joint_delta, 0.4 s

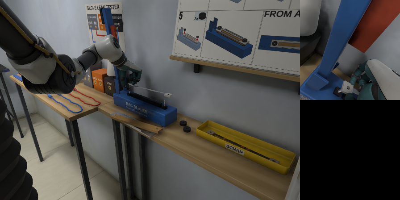R joints 33 2 61 -23 -65 42, 608 -310 103, -1 -1 -100, 78 -62 0, 8, tips 15 31 107, 18 63 109, 7 45 63, -10 43 56, -22 42 51. Torso joints 454. Base. Camera -237 -477 424, 91 9 -41, 8 -100 -3

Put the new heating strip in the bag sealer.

R510492477465489547492t503524483i505474480m500500500r500500500l501500500 B500500500
